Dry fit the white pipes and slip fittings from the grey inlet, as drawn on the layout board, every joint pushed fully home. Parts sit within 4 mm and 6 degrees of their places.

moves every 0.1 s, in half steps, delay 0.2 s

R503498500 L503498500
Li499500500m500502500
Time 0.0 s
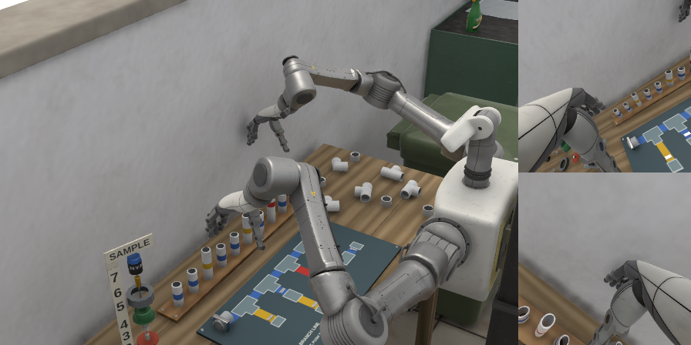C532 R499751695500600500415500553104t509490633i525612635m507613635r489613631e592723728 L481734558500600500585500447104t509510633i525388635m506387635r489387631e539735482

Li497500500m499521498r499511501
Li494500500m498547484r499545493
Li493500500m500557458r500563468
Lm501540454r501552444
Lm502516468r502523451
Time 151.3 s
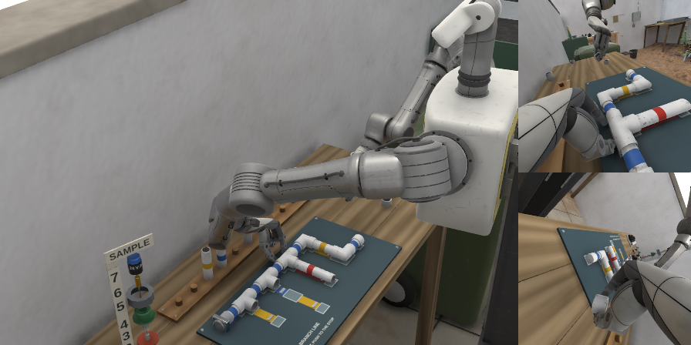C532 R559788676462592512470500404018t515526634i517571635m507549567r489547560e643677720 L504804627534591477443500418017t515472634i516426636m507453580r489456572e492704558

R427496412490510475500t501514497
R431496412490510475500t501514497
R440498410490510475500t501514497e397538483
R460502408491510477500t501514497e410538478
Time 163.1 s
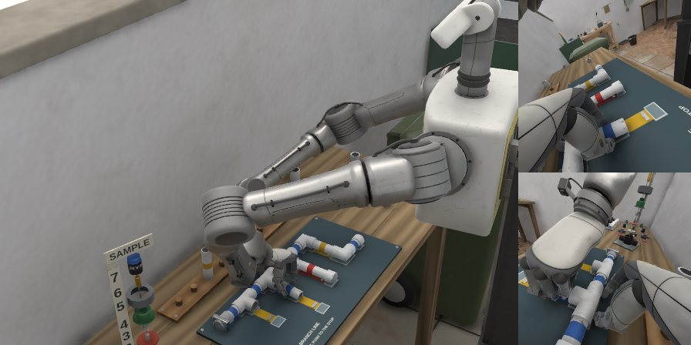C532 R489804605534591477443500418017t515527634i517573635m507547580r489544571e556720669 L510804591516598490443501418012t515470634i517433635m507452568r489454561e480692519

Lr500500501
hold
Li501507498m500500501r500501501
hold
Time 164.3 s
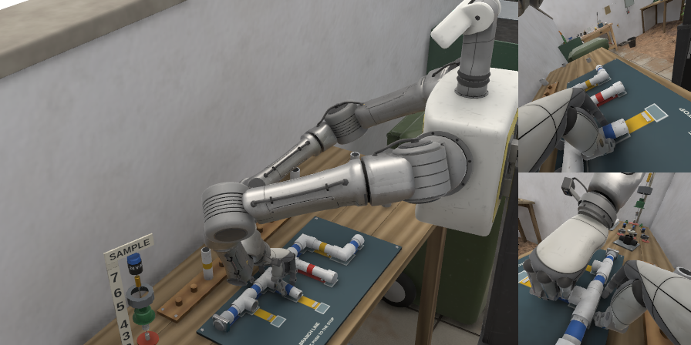C532 R489804605533591477443500418017t515527634i517573635m507547580r489544571e557720669 L510804592517598488443500418013t515471634i517433636m507452570r489455562e480692521

L496498505500492500500
L493500507
L491498509
L491498509
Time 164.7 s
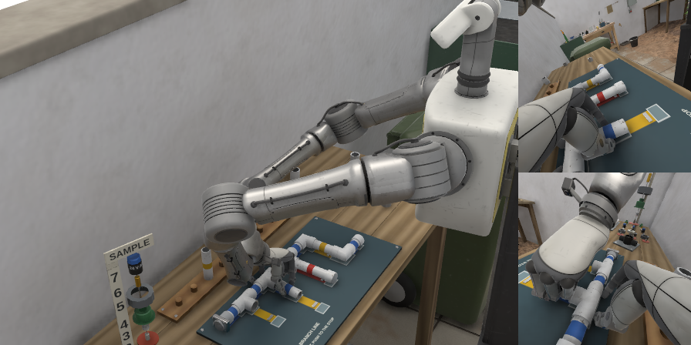C532 R489804605533591477443500418017t515527634i517573635m507547580r489544571e557720669 L509804592518598488445500416013t515471634i517433636m507452570r489455562e480692521

L491496509
L491496509
L490496507
L492496506
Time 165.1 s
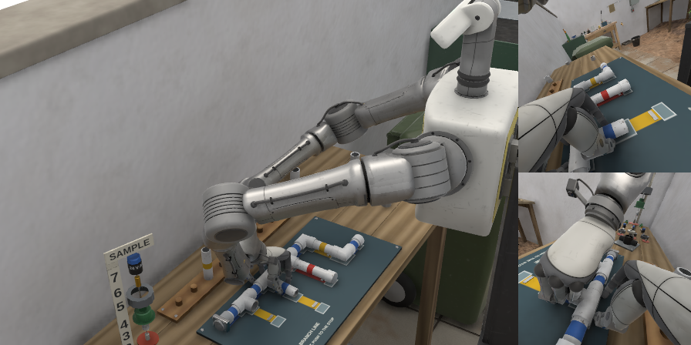C532 R489804605534591477443500418017t515527634i517573635m507547580r489544571e557720669 L507804594518598488446500416013t515471634i517433636m507452570r489455562e480692522

L495496506
Ri499501501 L498498504
hold
R501498502
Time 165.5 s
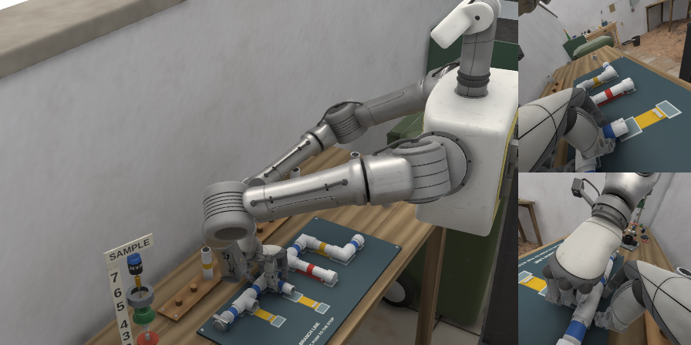C532 R489804605534591477443500418017t515527634i517573635m507547580r489544571e557720669 L505804595518598488446500416013t515471634i517433636m507452570r489455562e480692523

R498498504
R498498504
Ri500499499
hold
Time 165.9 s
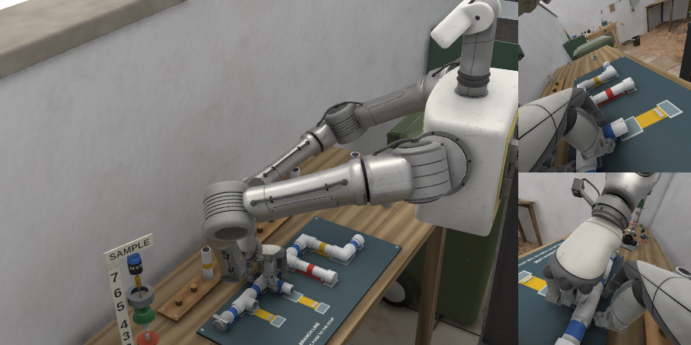C532 R488804605534591477443500418017t515528634i516574636m507547580r489544571e556720669 L504804595518598488446500416013t515471634i517433636m507452570r489455562e480692523

hold
hold
R496478505t500498500i500502500
R490458510t499495500i500506500
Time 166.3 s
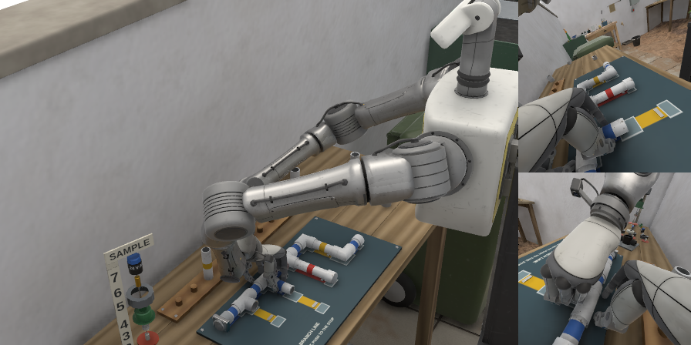C532 R488804606534591477443500418017t515528634i516573635m507547580r489544571e556720669 L504804595518598488446500416013t515471634i517433636m507452570r489455562e480692523

R490446517500504500500t499492500i500509500
R497444530499508498500t498490500i500511501
R507450551498518497500t499491499i500508500e523470555
R522460571496528495500t499494500i500505500e541472574
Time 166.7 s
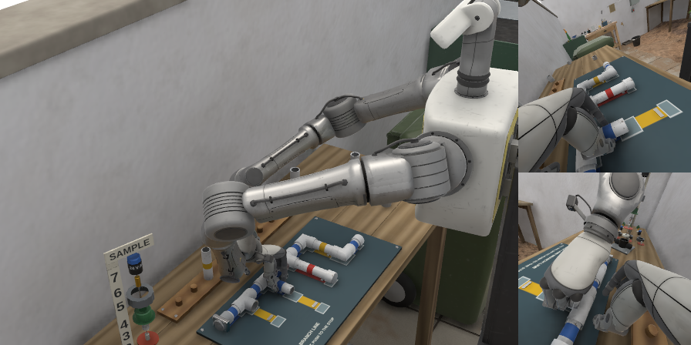C532 R486794609533591476441500419029t513520634i516583635m507547580r489544571e557714674 L504804595518598488446500416013t515471634i517433636m507452570r489455562e480692523

R530466582495534496500e556474581
R533468587495538496500e567474580
R536470587494538495500e570474573
R536470587492538496500e570472566
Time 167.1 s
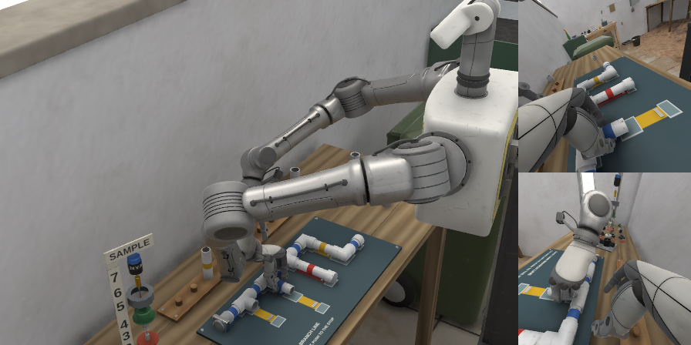C532 R489787623529590468426500433037t513514634i516587635m507547580r489544571e565709688 L504804595518598488446500416013t515471634i517433636m507452570r489455562e480692523

R534468584493538497500
R535470586495538496500
R536470585492538496500
R535470583493538497500
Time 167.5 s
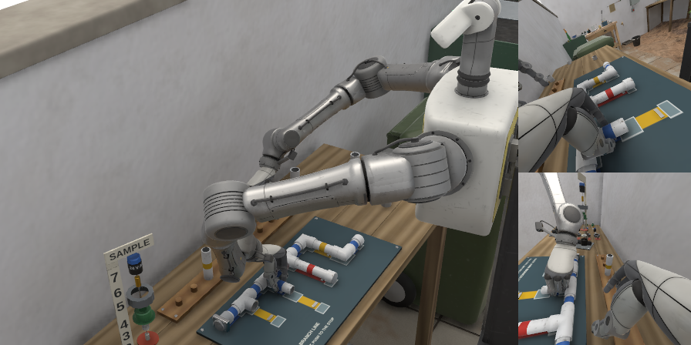C532 R497780644519587455408500461038t513514634i516587635m507547580r489544571e585699707 L504804595518598488446500416013t515471634i517433636m507452570r489455562e480692523

R535468583494536499500e566462536
R535470583493536497500e567462531
R535470583492538499500e566462526
R537470582493538500500e568466522
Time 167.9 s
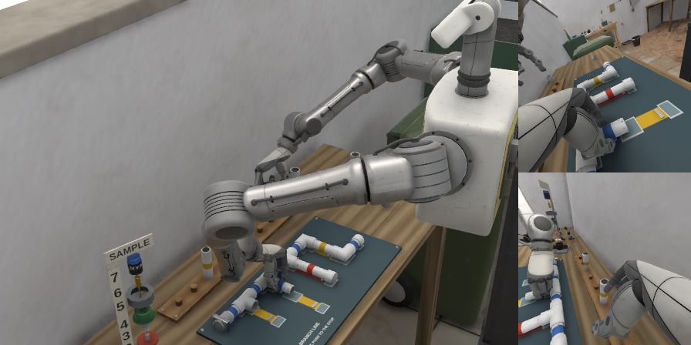C532 R504773663506584447401500488038t513514634i516587635m507547580r489544571e601691715 L505804596518598488446500416013t515471634i517433636m507452570r489455562e480692523

R536472580493538500500e573484516 L502498499
R536474580493538500500e574498511
R533484580494538502500
R529498578494538502500
